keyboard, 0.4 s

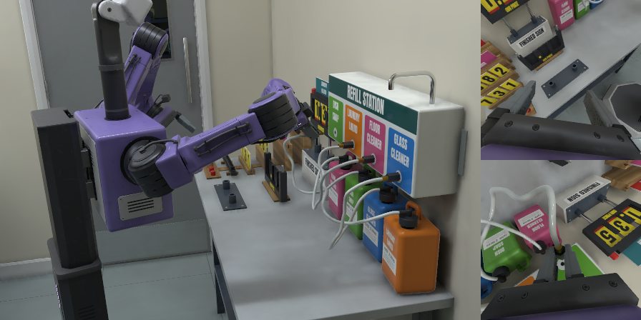R 206 427 1533, 54 70 47, -16 -47 87, 18. L -226 488 1770, 73 66 -16, -49 36 -79, 94. Base. Camera 716, -1 31 95, 100 5 0

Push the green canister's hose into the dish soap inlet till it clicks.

R> d5 w1 x18
